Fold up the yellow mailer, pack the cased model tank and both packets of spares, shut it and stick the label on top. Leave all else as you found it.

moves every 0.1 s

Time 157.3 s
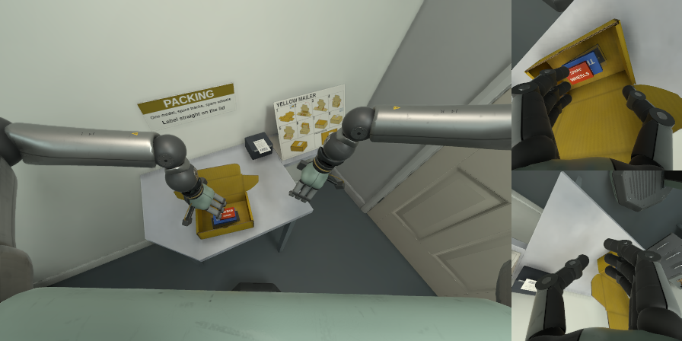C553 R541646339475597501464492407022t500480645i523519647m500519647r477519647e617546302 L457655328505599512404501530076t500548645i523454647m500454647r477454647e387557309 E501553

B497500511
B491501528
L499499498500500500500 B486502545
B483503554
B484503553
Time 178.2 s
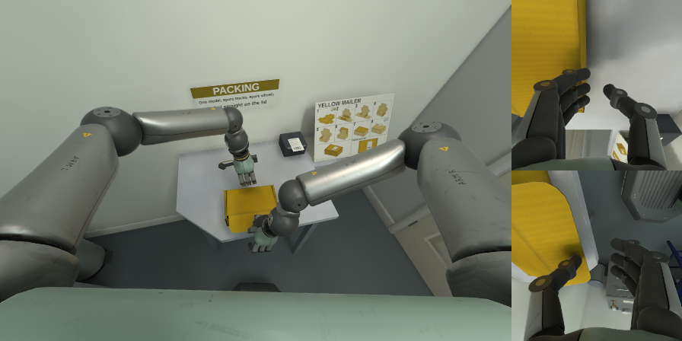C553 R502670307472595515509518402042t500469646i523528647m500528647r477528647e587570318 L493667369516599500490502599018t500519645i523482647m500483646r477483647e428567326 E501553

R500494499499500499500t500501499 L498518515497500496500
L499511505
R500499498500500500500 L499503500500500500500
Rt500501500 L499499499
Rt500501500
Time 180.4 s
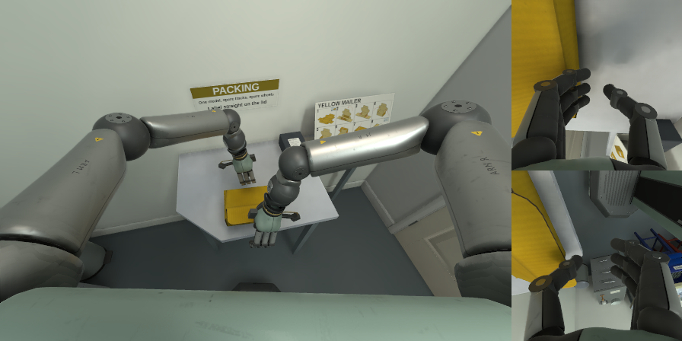C553 R503655304475596485512488401040t500470645i523528647m500528647r477528647e590559318 L492671372517598498490503599018t500519645i523482647m500483646r477483647e431570326 E501553

R499506497501500500500 L499505499500499500500
R498513495503500500500 L499511500
R497514498504500500500 L500514499500499500500
R497511502503500500500 L500513498500498500500
R498505506503500500500 L500510496
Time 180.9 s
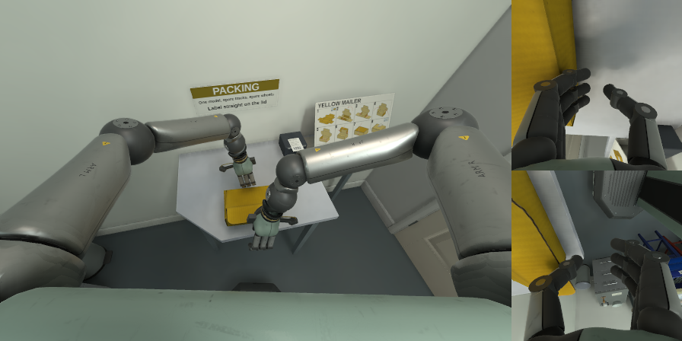C553 R502661304475596489512492401040t500470645i523528647m500528647r477528647e588563319 L492677372517598498488504599018t500519645i523482647m500483646r477483647e433573325 E501553

R498499508503500501500 L500505495
R498498510504500501500e500494501 Li500499500
R498502510506500501500t500497500e498496501
R498509511509500501500e499504500 L500502496i500496501
R498515512511500501500t500495500 Li500495501
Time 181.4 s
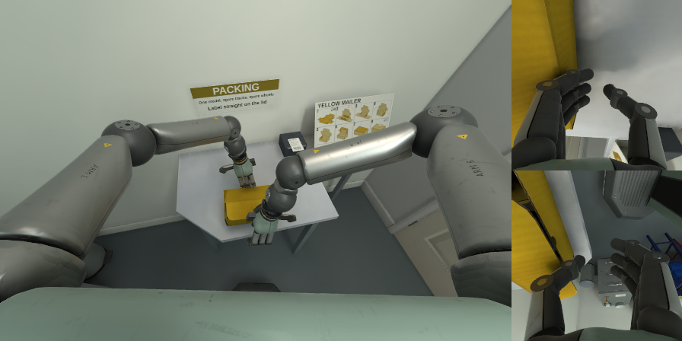C553 R502663309474597499513502401036t500474644i523528647m500528647r477528647e588563319 L492678372517598499487504599017t500519645i523487646m500484646r477483647e433574325 E501553

R498519513513501502500t500494501 Li500494502m500498501
R498520513514501502500t500493501
R499519514515500502500t500493501 Li500493502
R499517515515500502500t500493501 Li500493501
R499513516516500502500 Li500493501
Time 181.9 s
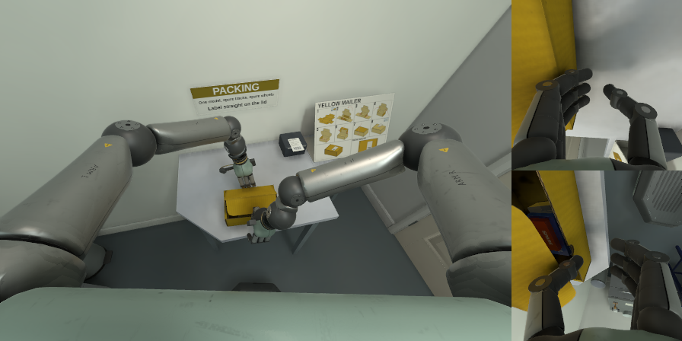C553 R501673316471593524512528405040t500470645i523528647m500528647r477528647e588572317 L492678371517599498487504599018t500519645i523485647m500483647r477483647e433574325 E501553

R500510516517500502500
R500508515515500502500 Li500494501
R499507513513501502500
R499509508509500502500 Lm500501500
R499511504505500501500t500498500
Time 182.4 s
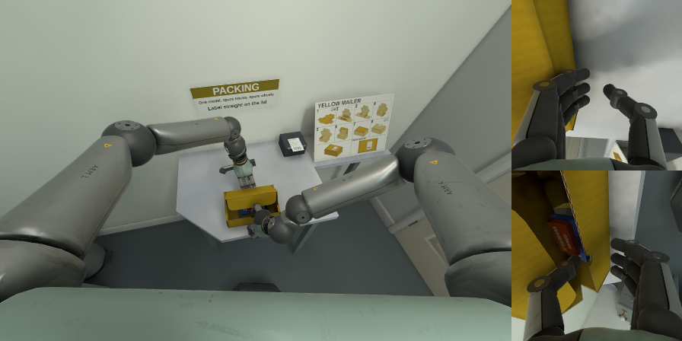C553 R501678324468583546511551415043t500468645i523528647m500528647r477528647e590578315 L492678371517599498487504599018t500519645i523481647m500483647r477483647e433574325 E501553

R499510502t500499500 Li500497501
R499509499t500500501e500507498
R500505499t500501500e502506497 Li500498501
R501502499500500500500
Rt500502500 Li500499500
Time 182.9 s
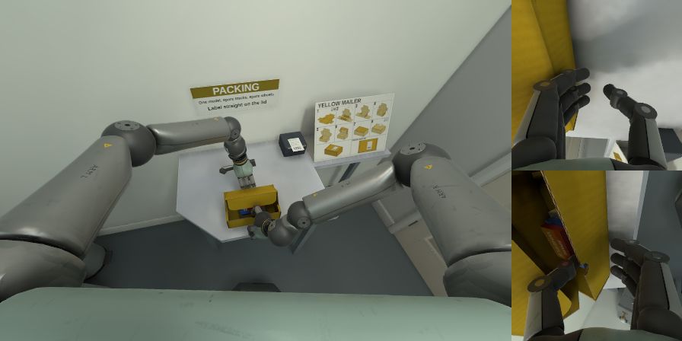C553 R501682325468582548510553416042t500468645i523528647m500528647r477528647e590581314 L492678371517599498488504599018t500519645i523481647m500483647r477483647e433574325 E501553

Li500499500
L500498498i500499500
R501499498500499500500t500501500e504501498 L499487496501498500500i500499500
R502498496500497500500e509502496 L499473492501497501500i500499500
R503498495500497500500e510502495 L502462482502497505500i500499500e490477503
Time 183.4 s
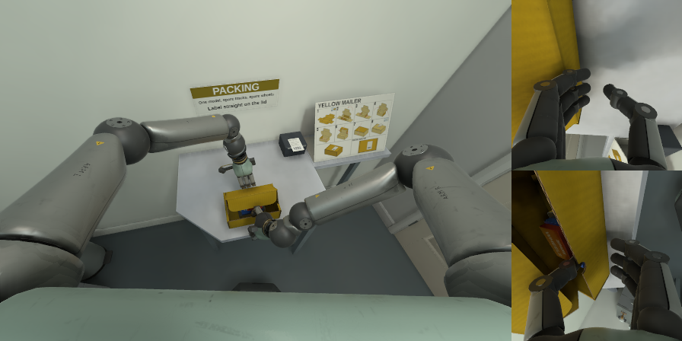C553 R501681324467582547512553416040t500470645i523528647m500528647r477528647e591582313 L492673369517599499485503599017t500519645i523482647m500483647r477483647e429571325 E501553

R503499495500497500500e510502495 L506459471503498508500i500499500e496474504
R502499496t500501499 L509464464503499509500i500501500
Rt500502499 L509474461502499508500
L508489465501500505500i500502500
R500499500 L505504472r500499500
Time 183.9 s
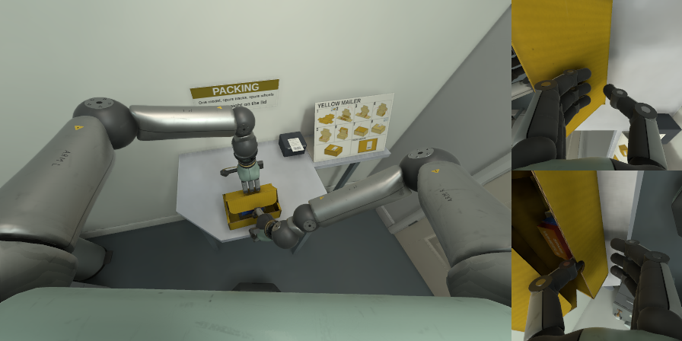C553 R502682323466582546514553417039t500472645i523528647m500528647r477528647e593583312 L495657353504600505483496598017t500519645i523484647m500484647r477485647e428562327 E501553

L503512479499500501500m500499500r500498500
L501512486i500499500m500498500
Rt500498500 L500508493i500498500r500497500
Rt500497500 L500504496
Li500496501m500495501r500495501
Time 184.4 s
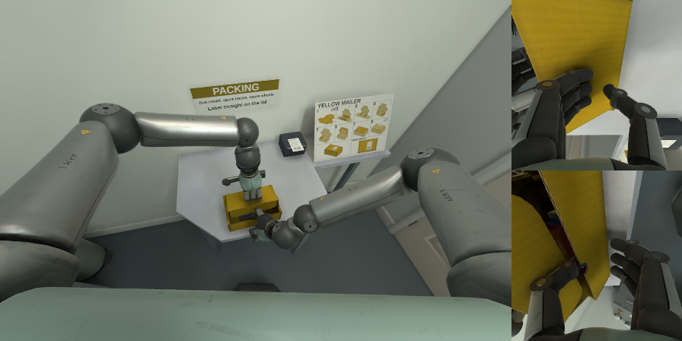C553 R502682322466582546514553417038t500473644i523528647m500528647r477528647e594583312 L496661347503600505483496598015t500519645i523486645m500486645r477486645e429565326 E501553

Rt500496500 Li500495502r500494502
Li500494502m500494502
R501495500500498500500t500496501e506498498 L500503496m500493502r500493502
R502492498500496500500t500496501e512497496 L501505494500501500500i500493502m500493502
R504489495499495500500t500496501e516498493 L501506492i500493502m500492502r500493502
R506487492500495500500t500496500e516496493 L501506491i500493502r500492503
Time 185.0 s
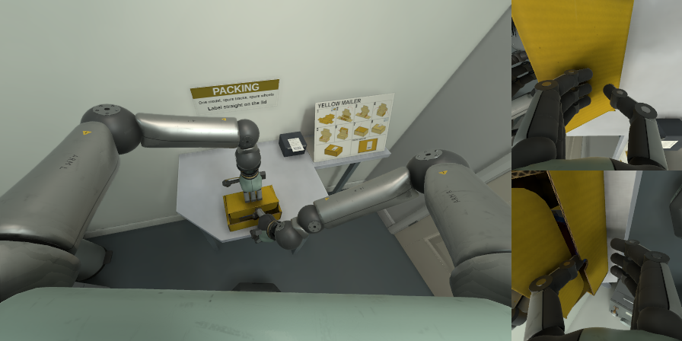C553 R503679320463582545518553417039t500471645i523528647m500528647r477528647e598582310 L496662346502600505483496599016t500519645i523485646m500485646r477485645e429565326 E501553

R513486490e521495490 L501506492i500493502
R521485490e531497482 L501505494500501500500i500493502m500493502
R534485494e545497469 L500505496r500494502
R545485500502500500500t500496501e553491460 L501508496i500497501
R551486507503500501500t500498500e555488451 L501512496i500499501m500500501r500498501
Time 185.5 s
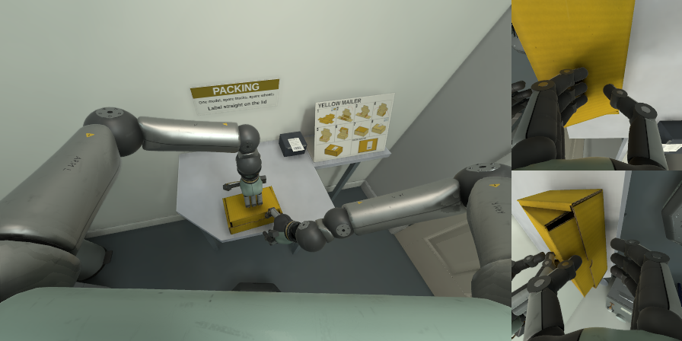C553 R518672317462581544520554418042t500468645i523528647m500528647r477528647e618580297 L497665343502600504484496599023t500519645i523478648m500478648r477479648e429567326 E501553

R551487511504500501500t500501500e549486448 L501514495i500501500m500504499r500499500
R545490512504500501500t500502500e537484456 L500514496i500502500m500505499r500502499
R535492510504500501500 L500511497i500502500r500504498
R518495506t500502500 L499507498500500499500i500501500
R505498501 Li500500501r500503499
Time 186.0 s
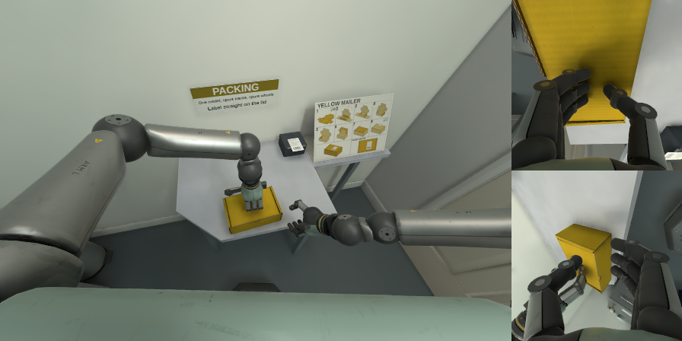C553 R538667323461578549519559421041t500470645i523528647m500528647r477528647e634573277 L497671342502600504485496599019t500519645i523483646m500482647r477481647e430571326 E501553

hold
Li500499501m500501500
hold
hold
R502498513501501499500t500504500i500496500m500497500r500497500 L496494502t500504500i500495501m500496500r500497500
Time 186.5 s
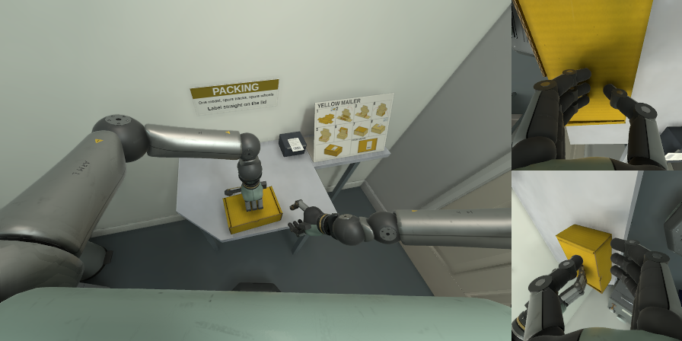C553 R538667323461578549519559421040t500470645i523528647m500528647r477528647e634573276 L497671342502600504484497599018t500519645i523483646m500483647r477483647e430571326 E501553

R505497529503502498500t500507500i500493500m500493500r500493500 L492485505501499499500t500509500i500490501m500493500r500493500
R507496544504503498500t500510500i500490500m500490500r500490500 L479479513500496497500t500511500i500489500m500490500r500490500
R509496551505504498500t500505500i500495500m500495500r500495500e490494519 L465478520499493495500t500511500i500489500m500489500r500489500
R510495554505504497500t500505500i500495500m500495500r500495500 L459482523499493495500t500511500i500490500m500488500r500488500
R510495555505504497500t500503499i500498500m500499500r500498500 L462486522499493495500t500509500i500492500m500490500r500491500e467490491
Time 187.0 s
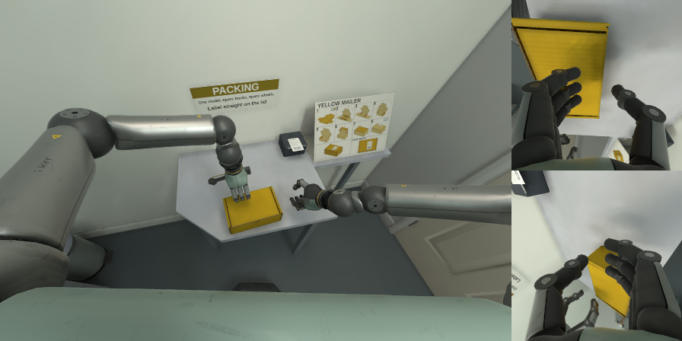C553 R544665349468575558517564425022t500479645i523519647m500519647r477519647e631570283 L483661351508600503475499597047t500533645i523468647m500468647r477468647e416565323 E501553

R511495555505505498500t500508498i500496499m500496499r500496499 L477492512r500494500
R512496555505505498500t500501500i500499500m500499500r500499500 L492497503
R513496556506505497500t500504499i500497499m500497499r500498499 Lt500502500
R512496554506504497500t500499501i500500501m500500501r500500501
R511495554505504497500t500499501e480500522
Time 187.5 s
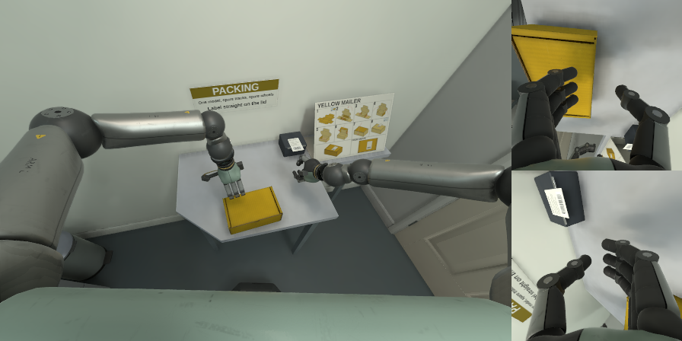C553 R550664380476570567514571431017t500483644i523516647m500517646r477517647e623571293 L479660353510599503473500596055t500537645i523464647m500464647r477464647e410564321 E501553

R510495555505505497500e477502523
R510495555506505498500e476504522
R510497552505504498500i500500499
R509496545505504498500
R507497533504503498500
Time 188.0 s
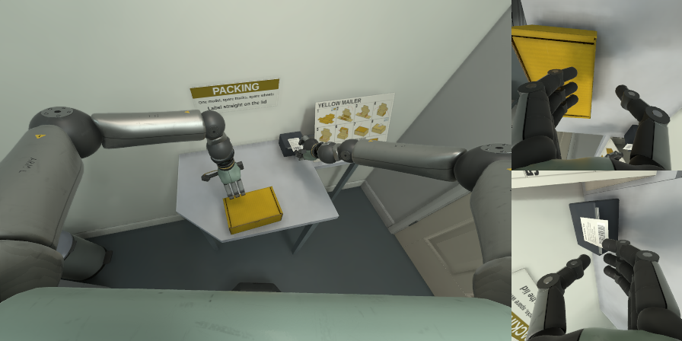C553 R556662407484565574512576436018t500482645i523517646m500518647r477517647e612572303 L479660353510599503473500596055t500537645i523464647m500464647r477464647e411564321 E501553

R504498518
hold
hold
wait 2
R500499499
hold
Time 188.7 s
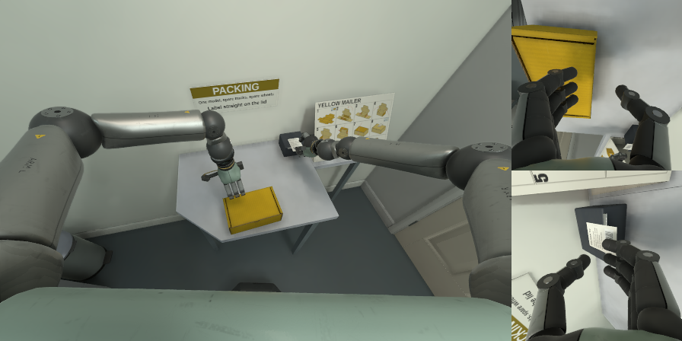C553 R557661410485564575512577437018t500482645i523517646m500518647r477517647e610573305 L479660353510599503473500596055t500537645i523464647m500464647r477464647e410564321 E501553

R500498499 L499500499
hold
L499499499
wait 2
R501511497509500502500
R502523495519500504500
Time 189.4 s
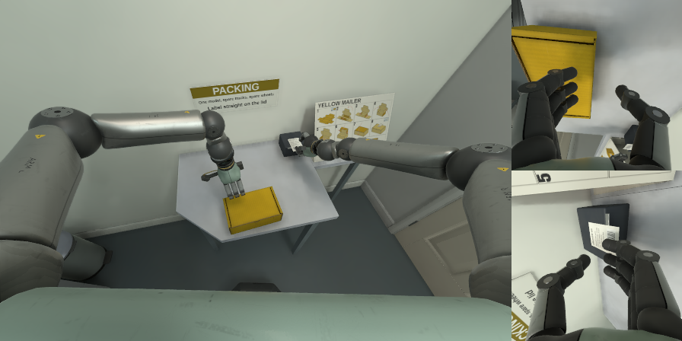C553 R557662411484560578511580441018t500482645i523517646m500517647r477517647e610575304 L479660353510599503473500596055t500537645i523464647m500464647r477464647e411564321 E501553

R505533493525500505500
R504532497526500505500
R500525503520500503500
R496514509513500502500
R495504512
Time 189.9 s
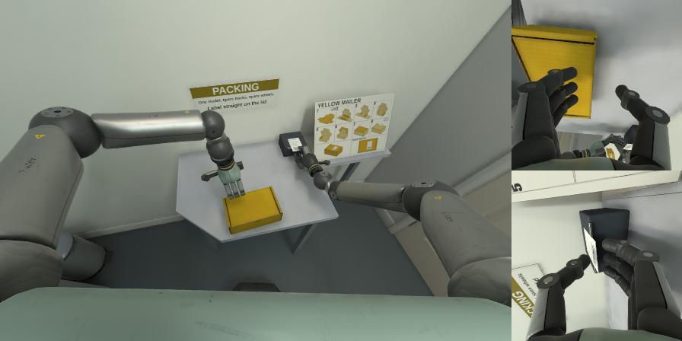C553 R558676412481528594505596473018t500482645i523517646m500517647r477517647e598599301 L479660353510599503473500596055t500537645i523464647m500464647r477464647e410564321 E501553

R496501510
hold
hold
R500499499
hold
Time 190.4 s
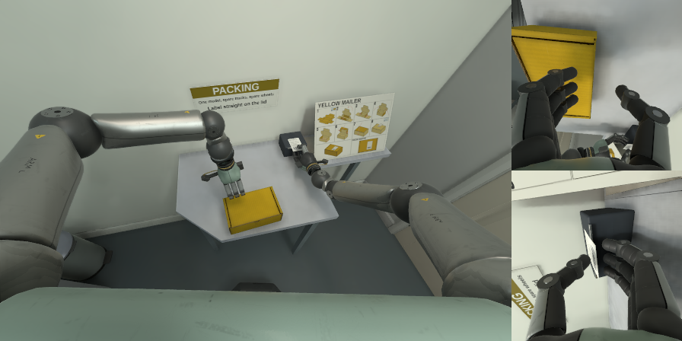C553 R557676415481526595505596474018t500482645i523517646m500517647r477517647e595601301 L479660353510599503473500596055t500537645i523464647m500464647r477464647e410564321 E501553

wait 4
R499498499
hold
hold
hold
Rt500519495m500486495
hold
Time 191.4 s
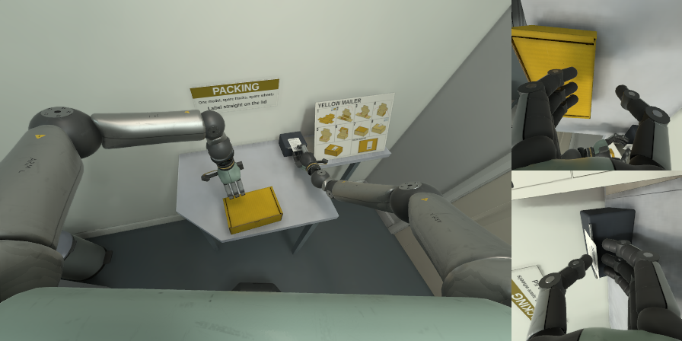C553 R557676416481526595505596474004t500489644i523517646m500511645r477517647e595601301 L479660353510599503473500596055t500537645i523464647m500464647r477464647e410564321 E501553

Rt500516495m500486495
Rt500514493m500489494
Rt500518490m500487493
Rt500518491
R500500497500500500500
R500501497t500516492
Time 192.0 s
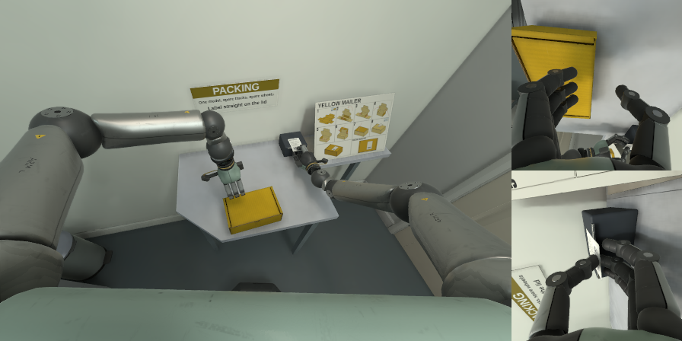C553 R557676416481526595505597475000t500495643i523517646m500509644r477517647e595601302 L479660353510599503473500596055t500537645i523464647m500464647r477464647e411564321 E501553

Rt500515492m500486493
hold
hold
R500496498496500499500
R499490498491500498500e514476508
R499484498487500497500
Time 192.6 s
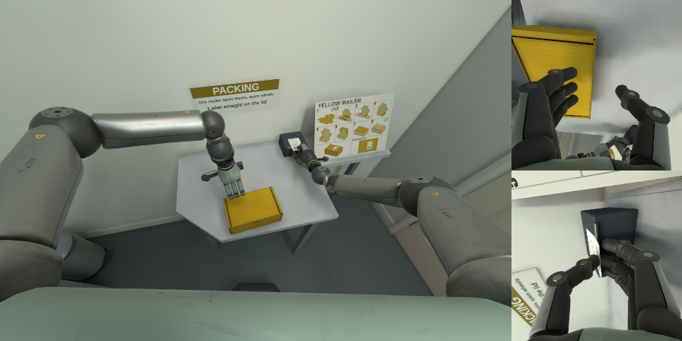C553 R557674416482534592506594467000t500497642i523517646m500509644r477517647e598596302 L479660353510599503473500596055t500537645i523464647m500464647r477464647e410564321 E501553

R499479496485499497500
R499478494485499497500
R499477493486499497500
R496480483488498498500
R493484471489497500500
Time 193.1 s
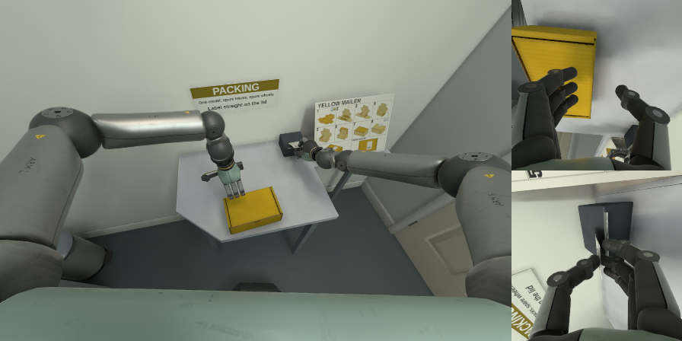C553 R556664409482557580511582445000t500497642i523517646m500510644r477517647e609578304 L479660353510599503473500596055t500537645i523464647m500464647r477464647e410564321 E501553

R489487458490495501500
R486488448491493502500e523483486 L500499499
R484489443492493503500e523483484
R484491441492492503500
R483491442492492503500
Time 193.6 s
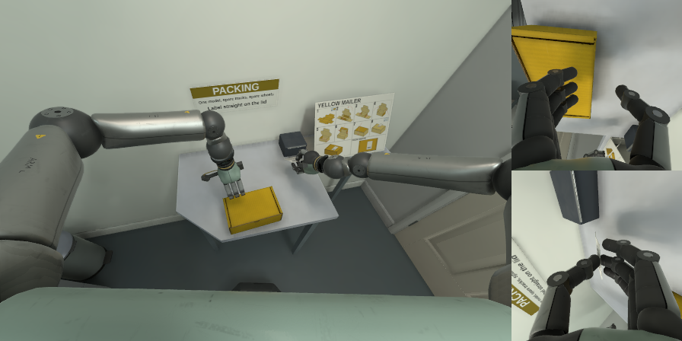C553 R548659381470568567515573434000t500497642i523517646m500510644r477517647e622569295 L479660353510599503473500596055t500537645i523464647m500464647r477464647e410564322 E501553

R483491442492492503500
R483491443492493503500
R481492443493493503500e512493486
R473494449496496502500e503497497
R464497454
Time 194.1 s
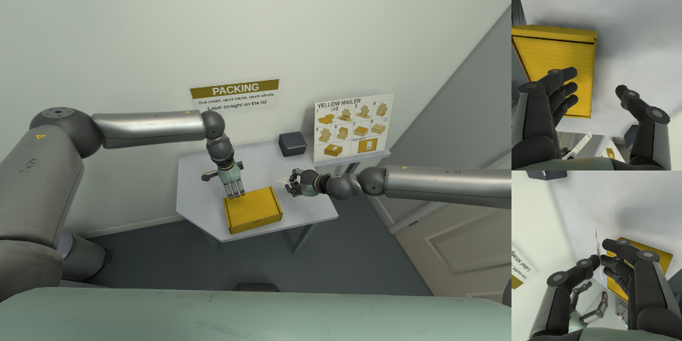C553 R536655352461573556519566428000t500497642i523517646m500510644r477517647e629565287 L479660354510599503473500596055t500537645i523464647m500464647r477464647e410564322 E501553

R454500461501501498500
R448502465504503497500
R445504467506505497500e458529535
R448505469507506497500e450529536
R457508474508506497500e440515540 L501500499
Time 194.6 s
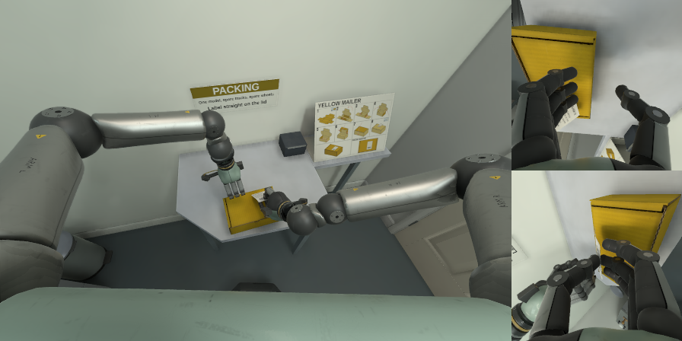C553 R509657335469569565518572433000t500497642i523517646m500510644r477517647e612577302 L479660353510599503473500596055t500537645i523464647m500464647r477464647e411564322 E501553

R470511482509506497500e427493546 L503500500499500501500
R478513487510506497500e415483544 L505501500
R483514491509505498500 L509503502498500502500
R488517493506504499500 L518507505496500503500
R494517495504502499500 L526509507495501504500
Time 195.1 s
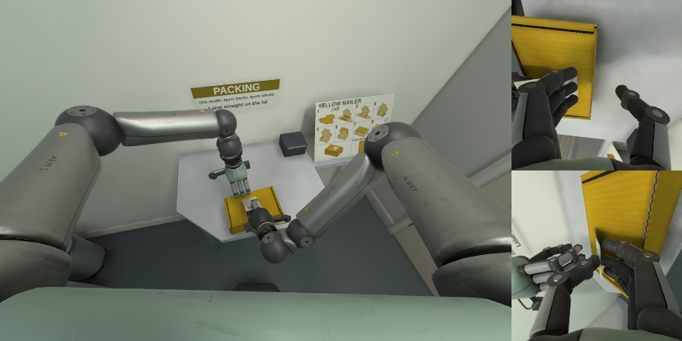C553 R501664331478559578516581443000t500497642i523517646m500510644r477517647e574573321 L486663355506600498473504596055t500537645i523464647m500464647r477464647e420565324 E501553

R499515497 L527509507495501505500e549497510
R501510498 L520506505496500504500e540493507
R501504498 L508501503499500502500
hold
hold
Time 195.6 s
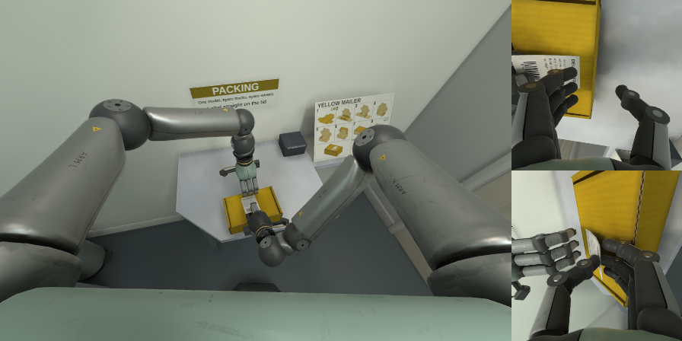C553 R499668330478558578516581444000t500497642i523517646m500510644r477517647e567575321 L491665357501600493473507596055t500537645i523464647m500464647r477464647e434563327 E501553

hold
hold
R501500499
R502501499 L502499498
hold
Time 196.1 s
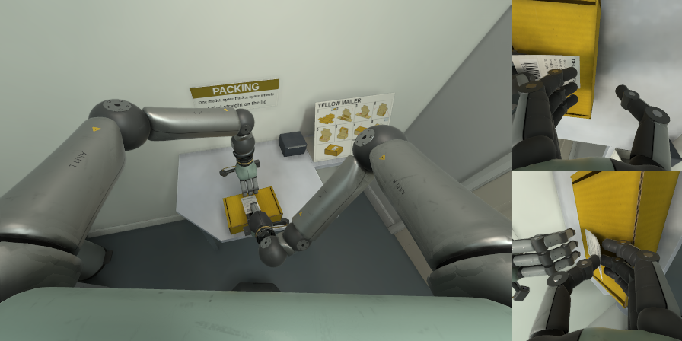C553 R500668330478559578516581444000t500497642i523517646m500510644r477517647e567575321 L492665357502600494473507596055t500537645i523464647m500464647r477464647e434563327 E501553

hold
L500499499
hold
L500500499
L499504497
L497510494
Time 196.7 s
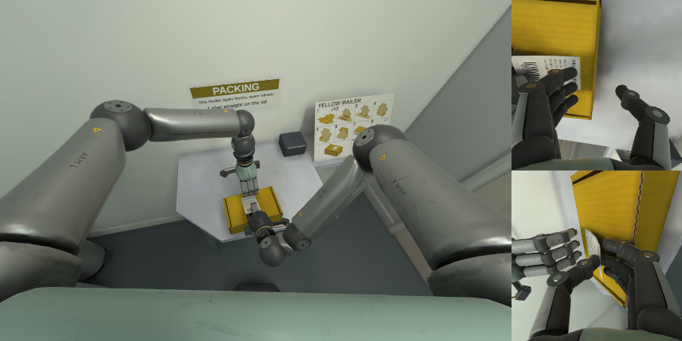C553 R500668330478559578516581444000t500497642i523517646m500510644r477517647e567575321 L491666357502600494473507596055t500537645i523464647m500464647r477464647e434564327 E501553

L497514494
L497514495
L499511497
L500509498
L500508499i500501500
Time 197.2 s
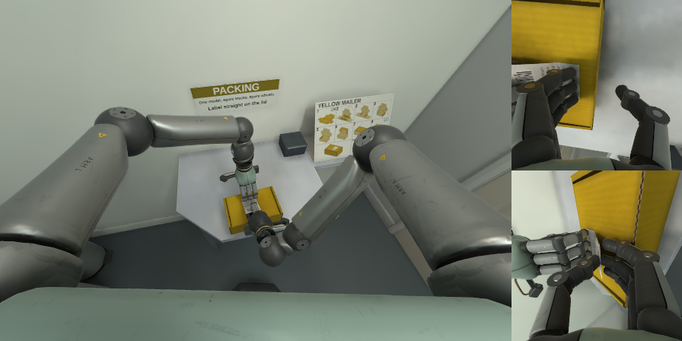C553 R500668331478558578516581444000t500497642i523517646m500510644r477517647e567575322 L491671356502600493473508596056t500537645i523463646m500464646r477465646e434567327 E501553

hold
Lm500501500
hold
Rt500511494m500488494
Rt500503498m500496498 Li500502501
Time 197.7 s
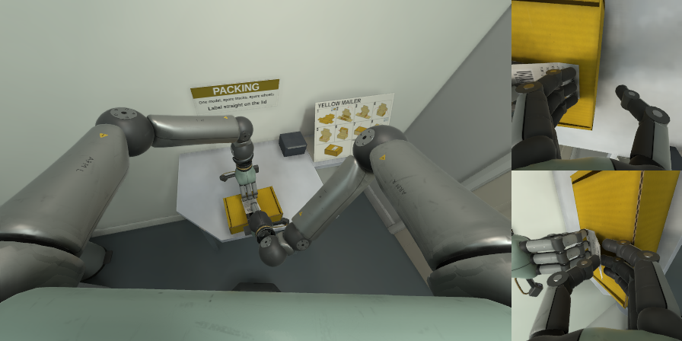C553 R500668331478559578516581444000t500497642i523517646m500510644r477517647e568575322 L491671356502600492473509596056t500537645i523463646m500463646r477464646e434567327 E501553

Rt500499500m500501500
Rt500498500i500501500m500502500r500501500 Lm500502501
Rt500497500i500502500m500502500r500502500
Li500503501
Rt500497500i500504500m500503500r500503500 Lr500499501
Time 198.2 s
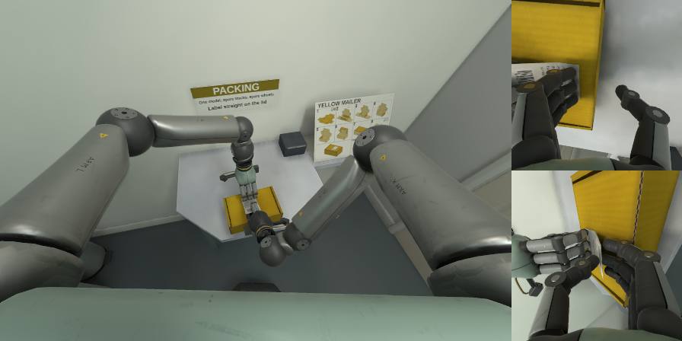C553 R500668331478559578516581444001t500494642i523518646m500513644r477518647e567575322 L491671356502600492473509596056t500537645i523463646m500464646r477464646e434567327 E501553

Ri500504500
Ri500505500r500501500
hold
Ri500505501m500499500
Ri500506501r500499500 Lm500502501
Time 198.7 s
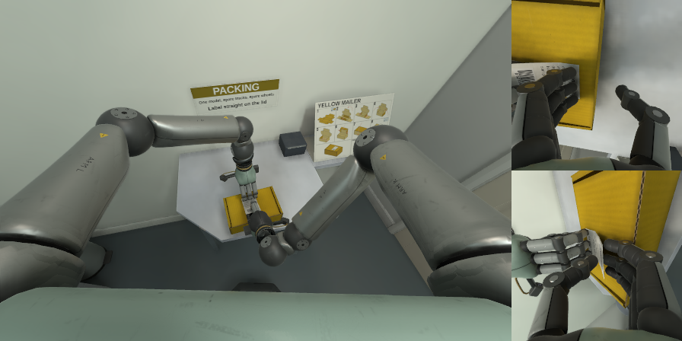C553 R500668331478559578516581444004t500493642i523519645m500515644r477520647e568575322 L491671356502600492473509596056t500537645i523463647m500464647r477464647e435567327 E501553

R501499499r500498500 Li500503501
R501500498i500506501
R501500497i500506501r500498500
R501500496m500499499 Lm500503500
R502501495i500507502 Li500504500
